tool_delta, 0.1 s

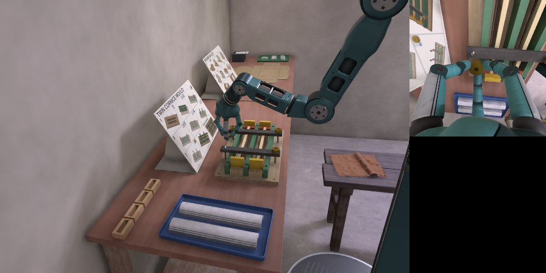R 51 558 1040, -3 100 5, 74 6 -68, 23, tips 0 -24 152, 16 9 153, -14 8 153. Base. Camera 701, -4 47 88, 100 8 0

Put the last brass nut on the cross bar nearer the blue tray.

R502487507501499491486t500508497i492495496m506496497 B500500500
